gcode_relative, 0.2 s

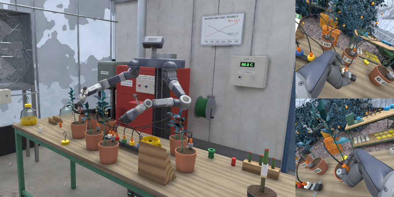R 719 -164 184, 14 82 -55, 99 -17 0, 2, tips 18 34 106, 18 58 108, 6 46 62, -10 44 56, -22 42 51. L 621 158 167, 43 -72 -54, -86 -51 0, 13, tips 17 -27 106, 17 -67 108, 7 -44 75, -10 -40 66, -21 -39 60. Base. Camera 1783 1368 624, -76 -62 -18, -64 77 3

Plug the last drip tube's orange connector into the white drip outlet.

T1 G91 G1 X2.7 Y11.8 Z-0.8 A0.6 B-0.4 C-1.8 S0.0
T2 G91 G1 X0.0 Y0.0 Z0.0 A0.0 B0.0 C0.0 S13.8
